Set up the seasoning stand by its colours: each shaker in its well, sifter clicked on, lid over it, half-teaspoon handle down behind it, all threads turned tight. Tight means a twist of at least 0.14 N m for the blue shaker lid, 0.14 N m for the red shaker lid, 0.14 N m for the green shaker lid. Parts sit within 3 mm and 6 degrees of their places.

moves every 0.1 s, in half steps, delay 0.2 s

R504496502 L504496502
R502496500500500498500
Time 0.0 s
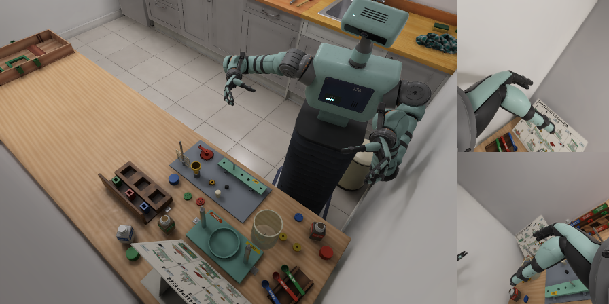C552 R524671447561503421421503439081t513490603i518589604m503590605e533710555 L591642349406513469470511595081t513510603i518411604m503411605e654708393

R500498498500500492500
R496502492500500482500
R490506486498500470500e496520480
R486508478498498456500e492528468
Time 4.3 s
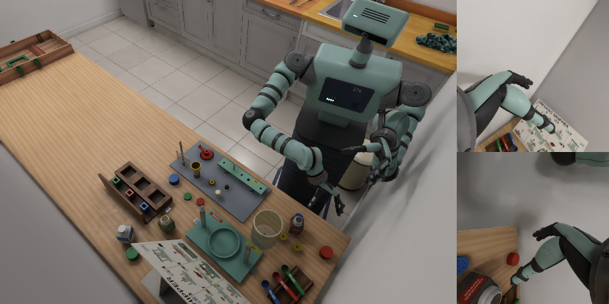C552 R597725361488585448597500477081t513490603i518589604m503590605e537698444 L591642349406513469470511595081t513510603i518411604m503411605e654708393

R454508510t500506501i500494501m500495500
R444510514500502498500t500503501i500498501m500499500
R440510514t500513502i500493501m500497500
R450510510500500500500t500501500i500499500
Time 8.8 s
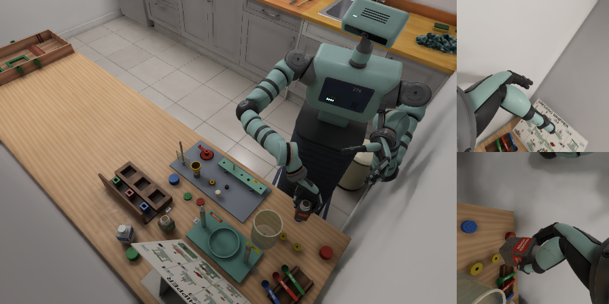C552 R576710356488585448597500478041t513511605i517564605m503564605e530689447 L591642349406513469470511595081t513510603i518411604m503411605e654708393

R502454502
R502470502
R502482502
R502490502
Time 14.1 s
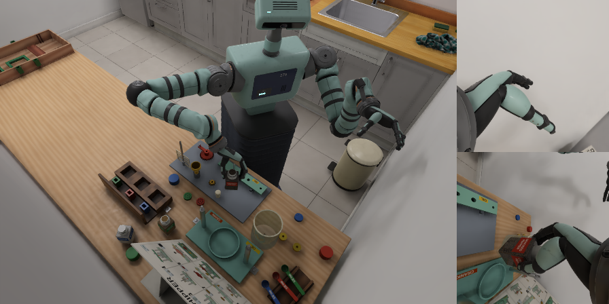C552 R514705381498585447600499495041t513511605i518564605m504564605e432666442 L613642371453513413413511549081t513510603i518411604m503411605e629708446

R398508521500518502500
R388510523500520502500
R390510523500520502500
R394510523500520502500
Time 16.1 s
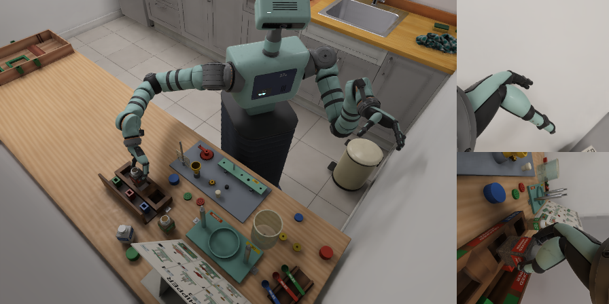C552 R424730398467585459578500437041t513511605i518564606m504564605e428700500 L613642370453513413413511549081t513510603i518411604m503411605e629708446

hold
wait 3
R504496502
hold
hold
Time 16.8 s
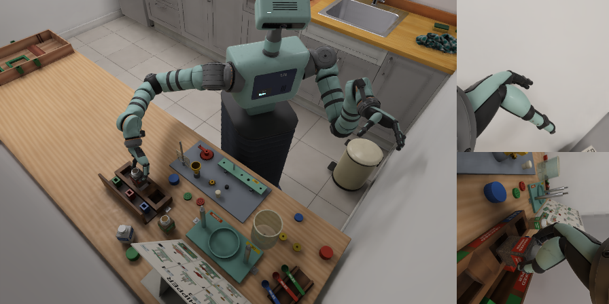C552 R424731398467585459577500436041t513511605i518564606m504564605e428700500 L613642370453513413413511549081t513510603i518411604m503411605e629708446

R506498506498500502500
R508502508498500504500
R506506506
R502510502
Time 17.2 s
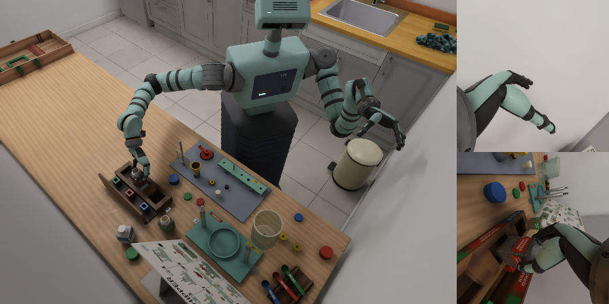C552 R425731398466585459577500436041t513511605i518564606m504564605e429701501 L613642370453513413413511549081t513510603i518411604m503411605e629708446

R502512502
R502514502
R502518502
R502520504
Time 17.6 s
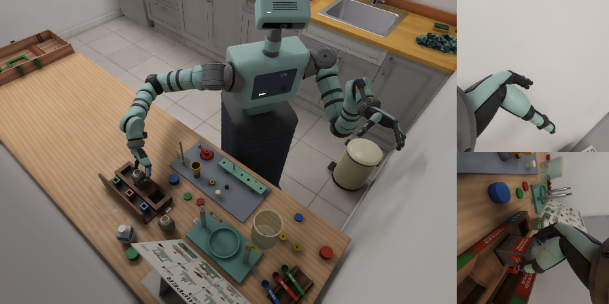C552 R425734398465584459577500436041t513511605i518564606m504564605e429702501 L613642370453513413413511549081t513510603i518411604m503411605e629708446

R502518504
R500514502
R500508502
hold
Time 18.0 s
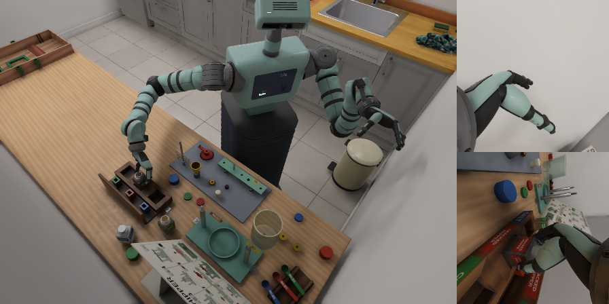C552 R425739398465584459577500436041t513511605i518564606m504564605e430704502 L613642370453513413413511549081t513510603i518411604m503411605e629708446

R502498502
hold
hold
Rt501517497i499491498m500492497
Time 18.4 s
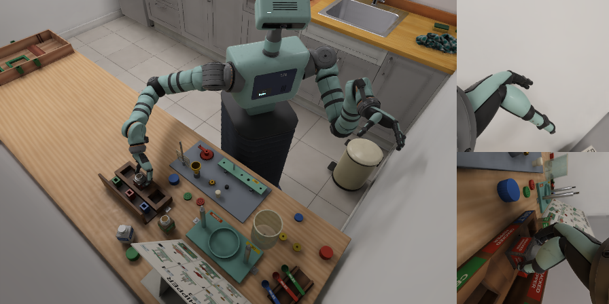C552 R425741398465584459577500436041t513511605i518564606m504564605e431705501 L613642370453513413413511549081t513510603i518411604m503411605e629708446

Rt500506500i500497500m500497500
R500496504500500498500t500499500i500501500m500501500
Rt500499500i500502500m500502500
R504488504t500499500i500502500m500502500
R506480506t500498500i500502500m500502500
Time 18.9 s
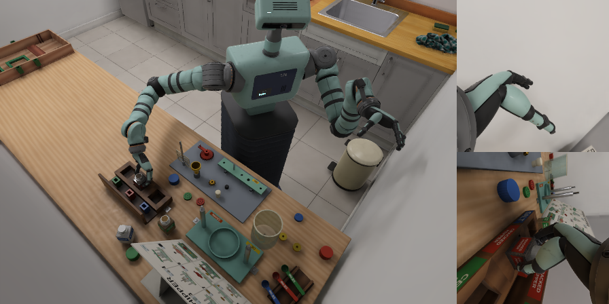C552 R425741398466584459577500436044t513509605i518565606m504565605e431705501 L613642370453513413413511549081t513510603i518411604m503411605e629708446

R510466510502500500500t500495500i500507500m500506500
R516454512t499490500i500512500m500511500
R528440504498500500500t499489500i500514500m500514500
R540434492498500502500t499492500
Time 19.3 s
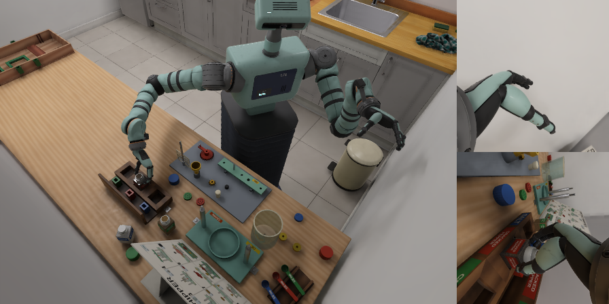C552 R427736400466585460577500436051t514506605i518570606m504569605e430703502 L613642370453513413413511549081t513510603i518411604m503411605e629708446

R554444470498500502500
R564458450498500502500
R568472439496500502500t500501500
R569482433
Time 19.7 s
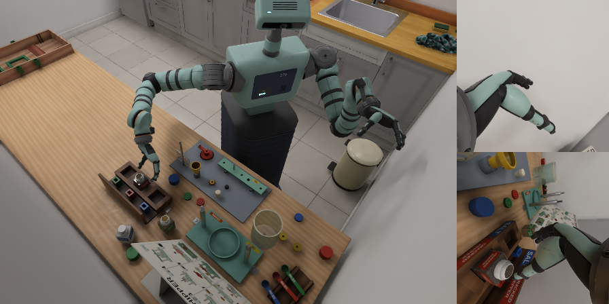C552 R436724395465584459577500436073t512496605i518581606m504581605e427698499 L613642371453513413413511549081t513510603i518411604m503411605e629708446

R567488432
R567494432496500502500e495484414
R565502430i499500500e501486412
R561510432
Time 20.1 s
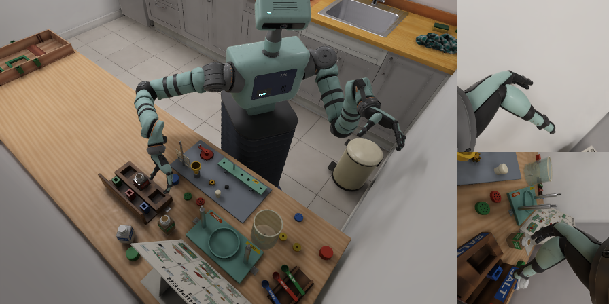C552 R451721380464583458576501435072t512497605i518582606m504581605e424697482 L613642370453513413413511549081t513510603i518411604m503411605e629708446

R546520442496500502500
R530528454
R512530472
R500528488498500500500
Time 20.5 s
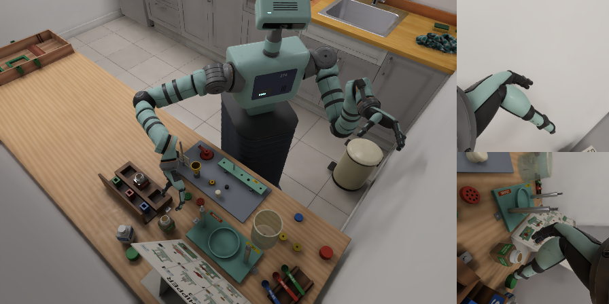C552 R462725365462581456576501435072t512497605i517582606m504581605e426695464 L613642370453513413413511549081t513510603i518411604m503411605e629708446

R498518498496500502500
R500506500
R502500502
hold
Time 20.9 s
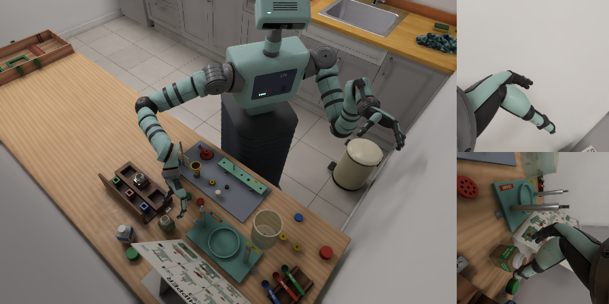C552 R462730362461580455576500435072t512497605i517582606m504581605e428699460 L613642370453513413413511549081t513510603i518411604m503411605e629708446

hold
hold
R492512496t500501500i500499500m500497500
R486528488t500503500i500497500m500496500
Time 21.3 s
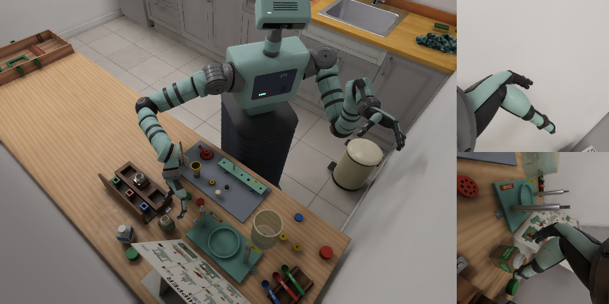C552 R463730362461580455576500435072t512497605i517582606m504581605e428699460 L613642370453513413413511549081t513510603i518411604m503411605e629708446

R482536482i500497500
R480538480i500497500e508514490
R482532482i501500500
R486524486t500507501i500496501m500497500
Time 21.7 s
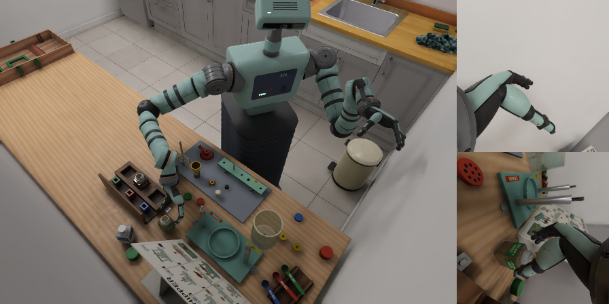C552 R459737358461580455576500435066t513500605i517579606m504578605e429703460 L613642370453513413413511549081t513510603i518411604m503411605e629708446

R492514492t500500499i500501500m499500500
R498504498t500506500i500496500m500498500
Rt501512500i500492500m500495500
R500498502t500498500i500500499m500501500
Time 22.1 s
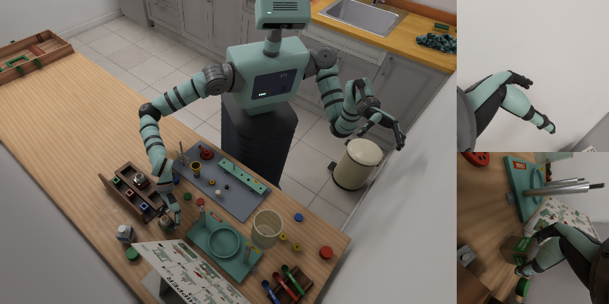C552 R456743355461580455576500435061t513503605i518577606m504576605e431705458 L613642370453513413413511549081t513510603i518411604m503411605e629708446

hold
hold
Rt500499499i500498500m500496500
Rt500507499i500491500m500490500
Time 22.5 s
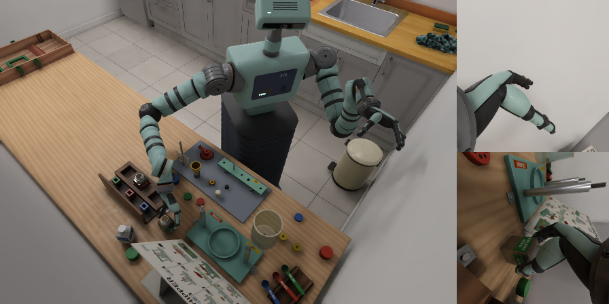C552 R456743355461580455576500435060t513504605i518576605m504576605e431705458 L613642370453513413413511549081t513510603i518411604m503411605e629708446

Rt500510500i500488500m500488500
Rt500511500i500489500m500489500
Rt500504500i500495500m500495500
Ri500499500m500499500
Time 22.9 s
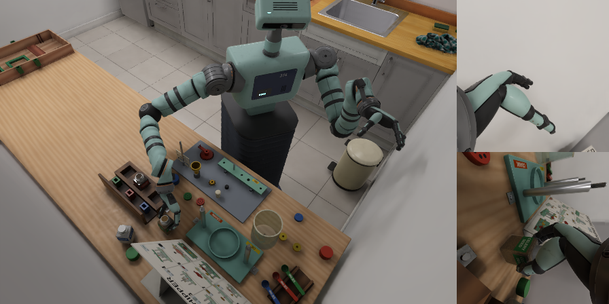C552 R456743355461580455576500435046t513509605i518567605m504567606e431705458 L613642370453513413413511549081t513510603i518411604m503411605e629708446

Rt501510499i500494499m500497499
Rt501519497i500489498m500495498
R502494504t501521497i500488498m500493498
R502486504t501522496i500486497m500491498
R502478502
R502464502
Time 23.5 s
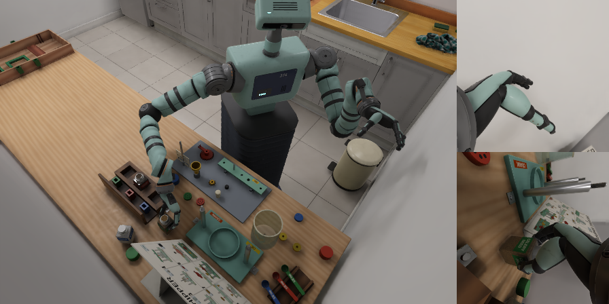C552 R456743355461580455576500435041t513511604i518565605m504565605e431705458 L613642370453513413413511549081t513510603i518411604m503411605e629708446

R500446504
R496430510
R490418518
R476414532
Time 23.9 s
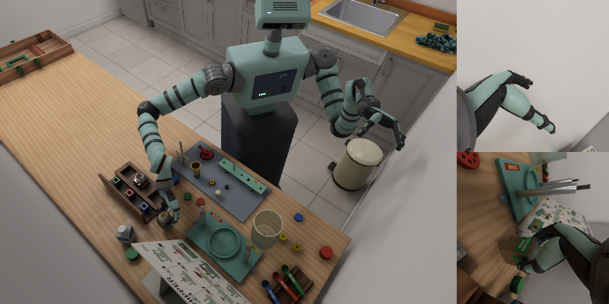C552 R456736355461580455576500435041t513511605i518564605m504565605e429701458 L613642370453513413413511549081t513510603i518411604m503411605e629708446

R464416548
R452430562
R441446572
R437460578
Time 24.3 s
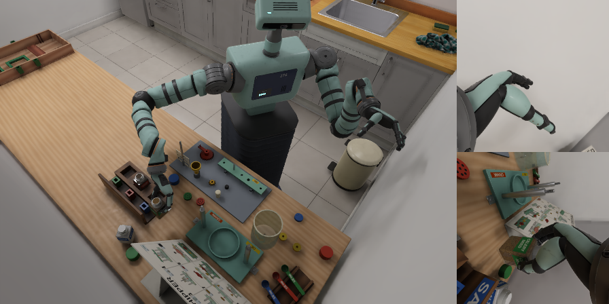C552 R451719362461580455576500435041t513511605i518564605m504565605e425692463 L613642370453513413413511549081t513510603i518411604m503411605e629708446

R433472581e495500584
R431482583e501504582
R431488585
R431496583
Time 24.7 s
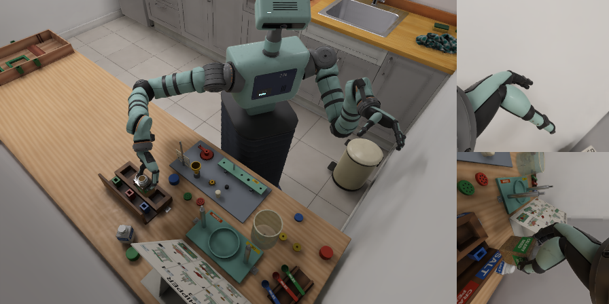C552 R438710378462580454576500435041t513511605i518564605m504565605e423692481 L613642370453513413413511549081t513510603i518411604m503411605e629708446

R431504583
R431514583
R433526581
R441540574
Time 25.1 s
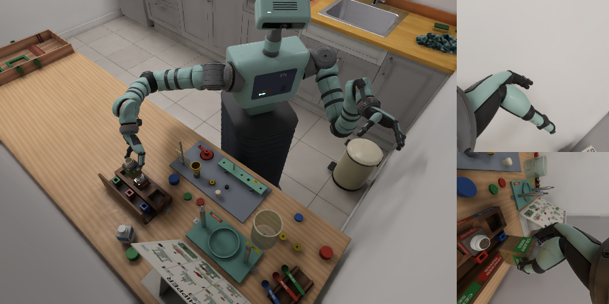C552 R423709396462580454576499435041t513511605i518564605m504565605e426695498 L613642370453513413413511549081t513510603i518411604m503411605e629708446

R454552562
R470560540
R484560522
R494550510
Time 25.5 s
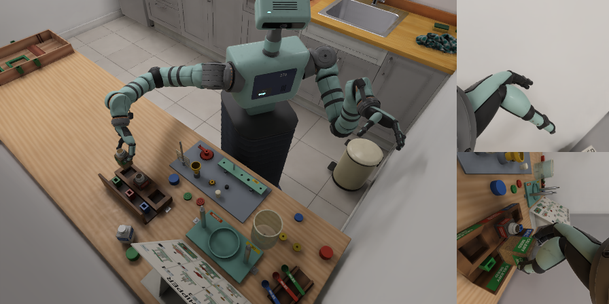C552 R410718411462580454576499435041t513511605i518564605m504565605e431699510 L613642371453513413413511549081t513510603i518411604m503411605e629708446

R500534504
R502518502
R502506504
hold
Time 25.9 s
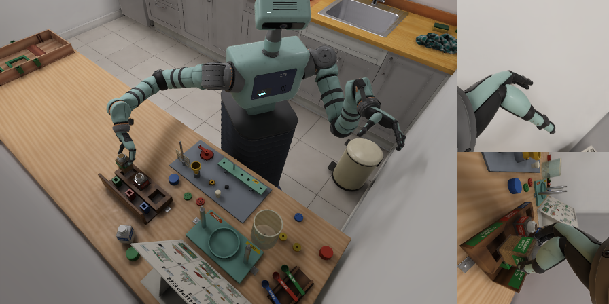C552 R408729413461580454576500435041t513511605i518564605m504565605e434704512 L613642370453513413413511549081t513510603i518411604m503411605e629708446

R502496502
hold
hold
R502502500498500502500
R504508500498498504500
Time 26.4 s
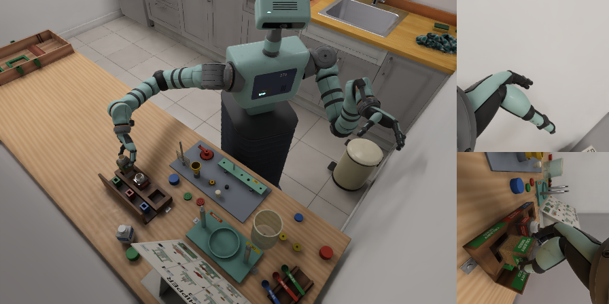C552 R408731414461580455576500435041t513511605i518564605m504565605e435704512 L613642370453513413413511549081t513510603i518411604m503411605e629708446

R504510502
R502510502
R502512502
R502514502
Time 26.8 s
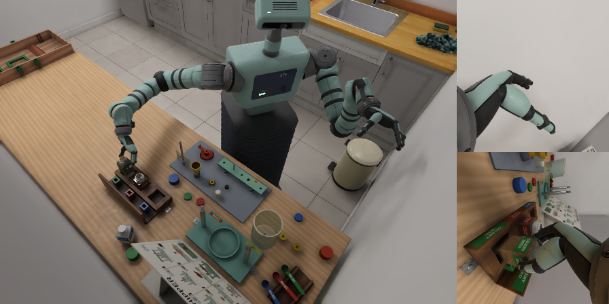C552 R408733413460579454577501436041t513511605i518564605m504565605e435706512 L613642370453513413413511549081t513510603i518411604m503411605e629708446

R502518504
R502520504
R500518502
R500514502
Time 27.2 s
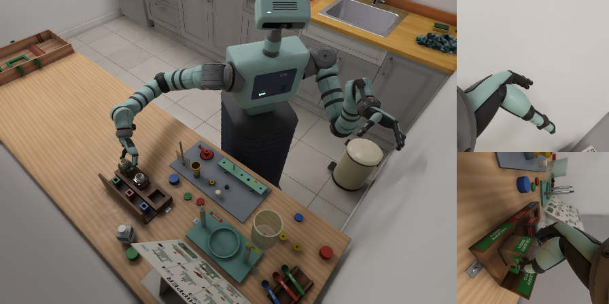C552 R408737413460579454577501436041t513511605i518564605m504565605e436708512 L613642370453513413413511549081t513510603i518411604m503411605e629708446

R502508502
R502502502
hold
hold
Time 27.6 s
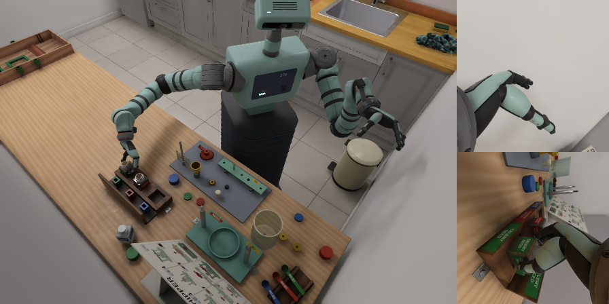C552 R408741413460579454577501436041t513511605i518564605m504565605e437709512 L613642370453513413413511549081t513510603i518411604m503411605e629708446

Rt501517497i499490498m500494498
Rt500506500i500497500m500498500
R500496504502500498500t500499500i500501500m500501500
Rt500499500i500501500m500501500
R504490504t500498500i500502500m500502500
R506480506t500498500i500502500m500502500
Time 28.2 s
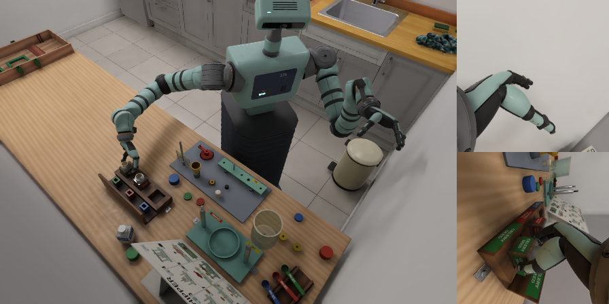C552 R408741413461580454577501436044t513510605i518566605m504566606e437709512 L613642370453513413413511549081t513510603i518411604m503411605e629708446

R510466510t500495500i500506500m500506500
R514452510500502500500t500490500i500511500m500511500
R518438500502508498500t500489500i500513500m500513500
R524430482502514496500
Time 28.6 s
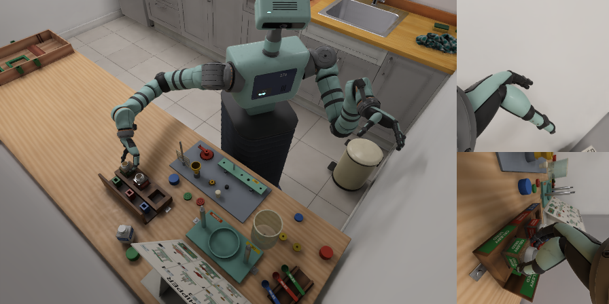C552 R409736414461580455576501435051t513506605i518570605m503570606e437707513 L613642370453513413413511549081t513510603i518411604m503411605e629708446

R526438452504520494500
R529450426506526494500
R527462410506528492500
R527472404504530492500
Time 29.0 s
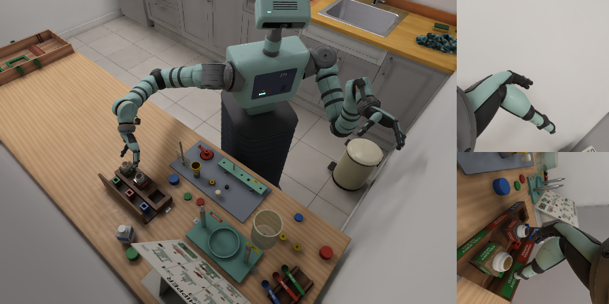C552 R414723407458583462568501426072t513497605i518581605m503581606e432701510 L613642371453513413413511549081t513510603i518411604m503411605e629708446

R525480404504530492500
R523484404504530490500
R523490404504530490500
R523494404502530490500
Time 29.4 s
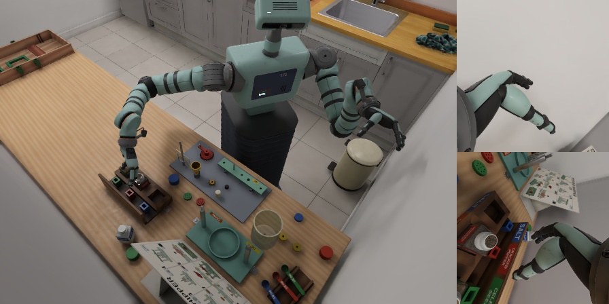C552 R419719386457587476549501413072t513496605i518581605m503581605e425696490 L613642370453513413413511549081t513510603i518411604m503411605e629708446

R521496402502530490500
R519498402502530490500
R517504406502530490500
R515510412500530490500
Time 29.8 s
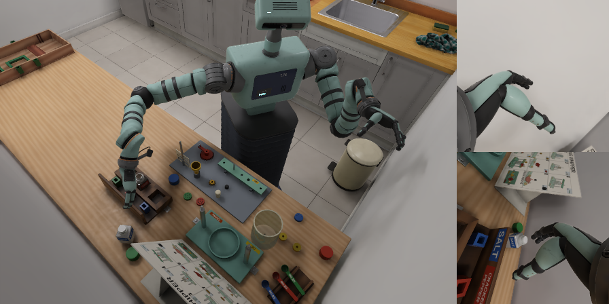C552 R424718364459591489528501404072t513496605i518581605m503581605e424691466 L613642370453513413413511549081t513510603i518411604m503411605e629708446

R511520430498530490500
R506528448498528490500
R502532470498522492500
R500530490500516494500
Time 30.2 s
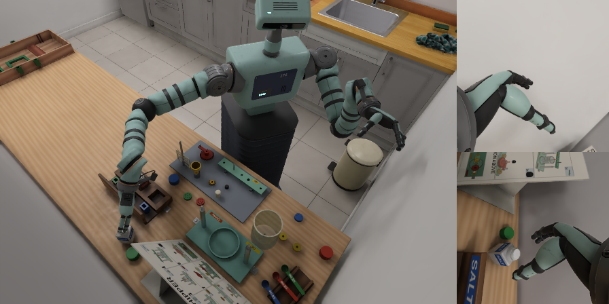C552 R426722347465594499505500400072t513496605i518581605m503581605e431688445 L613642370453513413413511549081t513510603i518411604m503411605e629708446

R500520500500510496500
R502508504
hold
hold
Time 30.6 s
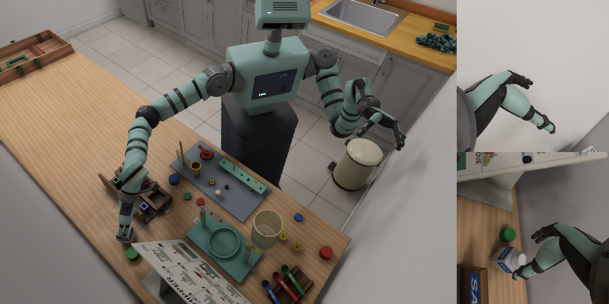C552 R426728344469595502494500400072t513496605i518581605m503581605e434692440 L613642370453513413413511549081t513510603i518411604m503411605e629708446

R502498502
hold
R500498502t500502500i500497500m500498500
R494512504t500504500i500496500m500496500
R490530506498502500500
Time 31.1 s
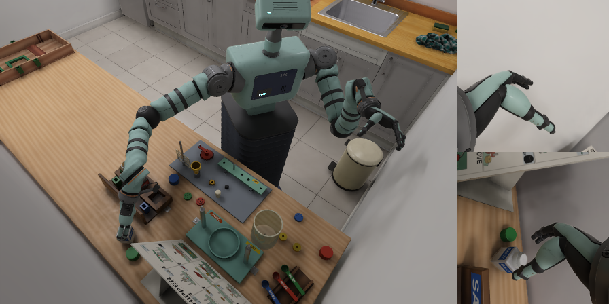C552 R426728344469595502494500400072t513496605i518581605m503581605e434693440 L613642370453513413413511549081t513510603i518411604m503411605e629708446

R486542506t499500500i500499500m500500499
R484546504t500505501i499495501m500498500
R486542504t500501500i499500500m500499500
R490530504t500504500i500497500m500498500
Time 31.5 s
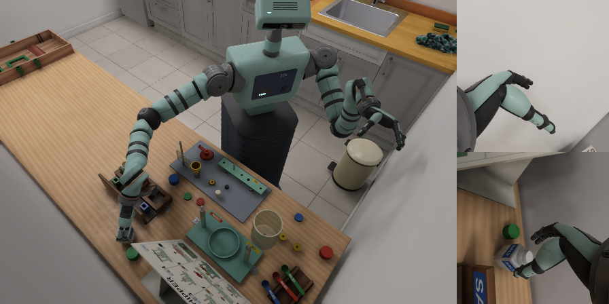C552 R423734344469595502493499400065t513500605i518577605m503578605e435696440 L613642370453513413413511549081t513510603i518411604m503411605e629708446

R496518504500500500500t500510500i500493500m500496500
R498508504t501519500i500487500m500493500
Rt500499500i500502500m500501500
Rt500492499i500508500
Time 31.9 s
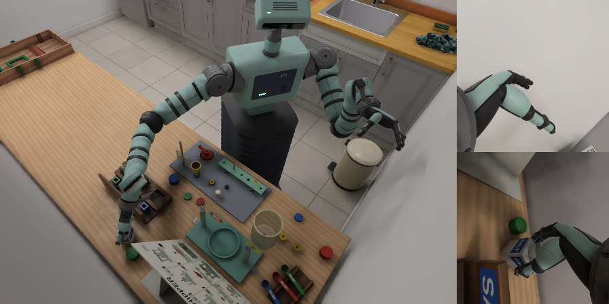C552 R421742344469595502493500400059t513504605i518574606m503576605e436701441 L613642370453513413413511549081t513510603i518411604m503411605e629708446

Rt499487498i500510499
Rt500493499i500505499
Rt500501500i500499500m500497500
Rt500509500i500492500m500491500
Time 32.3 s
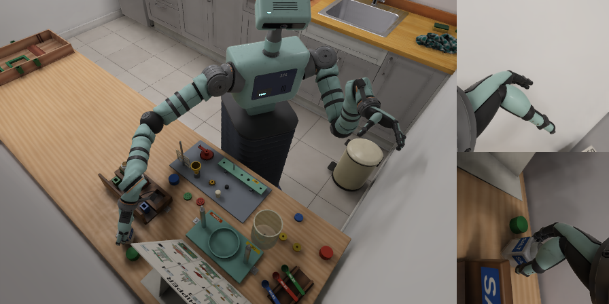C552 R421743345469595502493500400060t513504605i518576606m503576605e436701441 L613642370453513413413511549081t513510603i518411604m503411605e629708446

Rt500512500i500487500m500488500
Rt500511500i500488500m500488500
Rt500505500i500495500m500495500
Rt500499500i501500500m500500499
